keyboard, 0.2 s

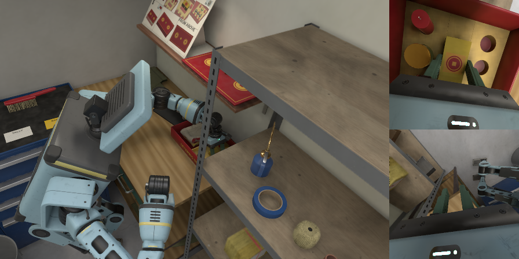R -53 1031 582, 0 100 0, -99 0 -17, 26. L 225 1137 1020, 21 93 -31, -82 0 -57, 53. Base. Camera 1182, 6 68 73, 100 -9 0

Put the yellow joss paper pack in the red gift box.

L> z10
